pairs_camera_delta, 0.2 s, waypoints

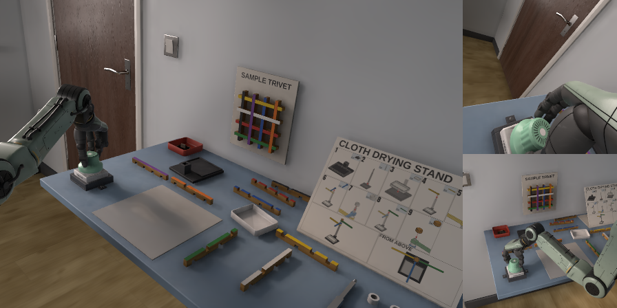R -462 9 1193, -9 91 40, 4 -40 92, 58, tips 19 17 149, 31 94 150, 8 95 150, -13 48 79. Base. Camera 1421, 9 -91 -40

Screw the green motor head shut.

position x=+0 y=+0 z=+0 rotation rx=+1.5 ry=-14.6 rz=-6.0 grip=+1 thumb thumb_x=+0 thumb_y=-1 thumb_z=+0 index index_x=+0 index_y=+0 index_z=+0 middle middle_x=+0 middle_y=+0 middle_z=+0 ring ring_x=+0 ring_y=+0 ring_z=-1 | base forward=-1 left=+0 turn_left=+0.0
